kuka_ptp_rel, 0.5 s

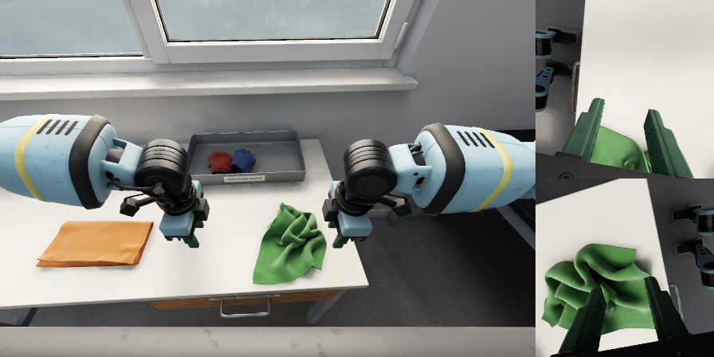R joints 108 42 -100 122 84 -81 -10, 389 -155 933, -1 1 -100, -100 -1 1, 39. L joints 119 40 -113 122 -92 72 -10, 390 164 932, -1 0 -100, 100 0 -1, 40. Torso joints 463. Base. Head 0 48. Camera 156 0 1379, 67 0 -74, 0 -100 0

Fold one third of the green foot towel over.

R: PTP_REL {A1 -4.87, A2 -0.93, A3 -1.61, A4 -2.57, A5 -5.29, A6 2.56, A7 11.40}
L: PTP_REL {A1 -5.73, A2 -9.63, A3 -0.29, A4 -2.37, A5 -5.64, A6 -2.22, A7 8.34}
